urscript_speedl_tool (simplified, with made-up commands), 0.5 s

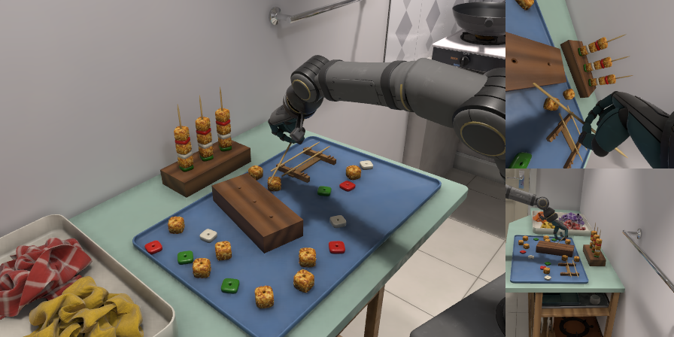R 63 453 866, 31 90 30, -76 4 65, 0, tips 15 32 90, 17 43 92, 5 37 56. Base. Camera 578, -2 51 86, 100 5 0

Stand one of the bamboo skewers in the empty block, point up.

speedl(in_tool([0.098, -0.061, -0.149, 0.02, -0.92, 0.06]), a=5)
rq_move(255)
set_thumb([0.000, 0.000, 0.000])
set_index([0.000, 0.000, 0.000])
set_middle([0.000, 0.000, 0.000])
set_base([0.000, 0.000, 0.000])
